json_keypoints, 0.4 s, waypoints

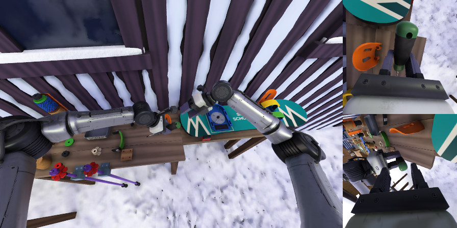R 538 -113 222, -2 72 -70, 1 -70 -72, 50. L 505 -12 143, 0 -51 -86, -100 0 -1, 31. Base. Head -6 55. Camera 232 -7 658, 57 -6 -82, -11 -99 0
{"right": {"points": [540.5, -198.9, 306.0, 537.6, -88.6, 247.3, 538.3, -137.1, 197.4]}, "left": {"points": [505.0, 49.9, 245.6, 479.8, -11.8, 142.6, 531.1, -11.9, 142.9]}, "base": [0.0, 0.0, 0.000], "head": [-0.107, 0.960]}

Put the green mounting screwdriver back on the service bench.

{"right": {"points": [540.2, -219.1, 325.0, 537.8, -108.8, 266.3, 538.5, -157.4, 216.3]}, "left": {"points": [438.0, 22.4, 175.5, 427.7, 2.5, 57.2, 448.0, 2.2, 57.2]}, "base": [0.0, -0.9, 0.000]}
